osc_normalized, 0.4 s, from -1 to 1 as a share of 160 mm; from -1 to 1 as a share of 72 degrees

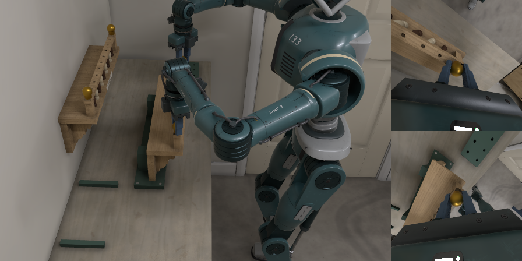R 453 -248 239, 0 0 -100, -67 -74 0, 27. L 450 144 239, 0 0 -100, -34 94 0, 27. Base. Camera 376 1169 1094, 1 -77 -64, -100 -3 2

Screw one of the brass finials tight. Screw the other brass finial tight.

[-0.001, 0.000, -0.001, 0.001, -0.006, -0.633, 1.00, -0.002, 0.001, -0.001, -0.001, 0.003, -0.539, 1.00, 0.000, 0.000, 0.000]
